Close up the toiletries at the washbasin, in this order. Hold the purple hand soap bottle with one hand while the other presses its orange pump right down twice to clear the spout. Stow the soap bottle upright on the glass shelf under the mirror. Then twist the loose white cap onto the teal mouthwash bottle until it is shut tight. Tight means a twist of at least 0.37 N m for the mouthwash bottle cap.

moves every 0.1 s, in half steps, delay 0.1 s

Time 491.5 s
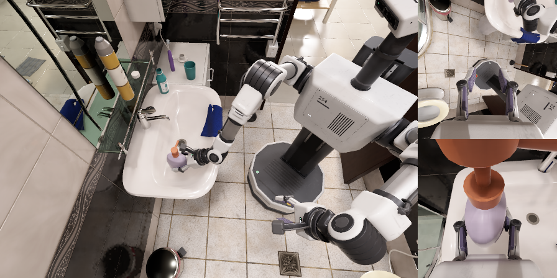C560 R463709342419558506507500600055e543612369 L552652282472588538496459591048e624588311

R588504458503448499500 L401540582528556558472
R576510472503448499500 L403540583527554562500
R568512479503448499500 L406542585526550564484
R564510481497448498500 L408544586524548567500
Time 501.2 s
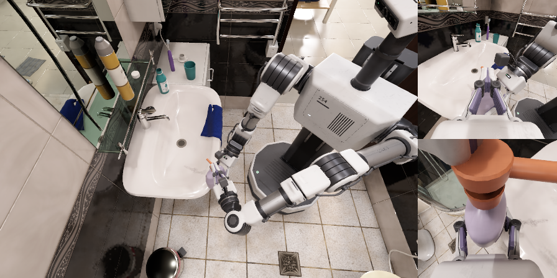C560 R506714326452560436427512567055e553606368 L505682326466520592593495535000e590643308

hold
hold
hold
hold
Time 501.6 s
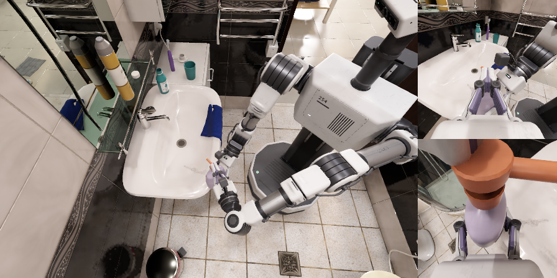C560 R506714326452560436427512567055e553606368 L505682326466520592593495535000e590643308

hold
hold
hold
hold
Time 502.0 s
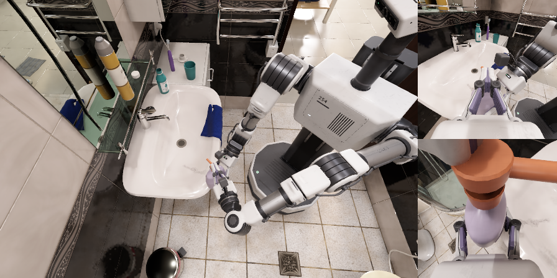C560 R506714326452560436427512567055e553606368 L505682326466520592593495535000e590643308

hold
hold
hold
L504498505
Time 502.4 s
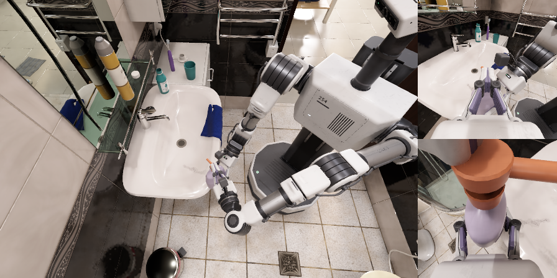C560 R506714326452560436427512567055e553606368 L505682326466520592593495535000e590643308

L501482506
L500470507
L501470506
L501482503
